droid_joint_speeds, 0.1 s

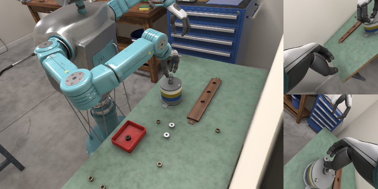R joints 101 35 -82 101 97 -61 -9, 501 -45 119, 0 0 -100, 26 96 0, 26, tips 15 26 124, 24 67 125, 7 67 125. L joints 119 66 -91 129 78 -74 52, 470 230 170, 0 0 -100, -97 25 0, 30, tips 15 -24 125, 23 -70 126, 6 -69 125. Torso joints 235. Base. Camera 722 -700 606, -38 66 -65, 91 39 -14

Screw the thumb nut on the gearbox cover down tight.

[-0.22, -0.58, 0.35, -1.12, 0.90, -1.14, -2.48, 0.72, 0.000, 0.000, 0.000, 0.000, 0.000, 0.000, 0.000, 0.000, 0.000, 0.00, 0.00, 0.00, 0.01, 0.00, 0.00, 0.00, 0.68, 0.000, 0.000, 0.000, 0.000, 0.000, 0.000, 0.000, 0.000, 0.000, 0.000, 0.000, 0.000, 0.00]
